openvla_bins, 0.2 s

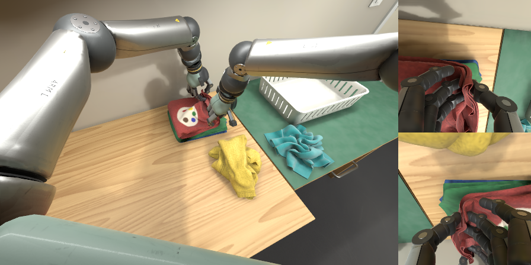R 76 -65 695, -11 36 93, -93 29 -22, 4, tips 0 -13 145, 23 31 146, 0 9 149, -23 2 146. L 18 -173 777, 23 48 85, 90 -44 1, 6, tips 0 13 145, 23 -25 147, 0 -10 149, -23 -2 146. Base. Head 10 52. Camera 600, 0 -61 -79

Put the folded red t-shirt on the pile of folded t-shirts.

131 132 136 127 129 127 0 128 128 128 128 128 128 128 128 128 128 128 128 131 133 136 127 127 129 0 128 128 128 128 128 128 128 128 128 128 128 128 128 128 128 128 128
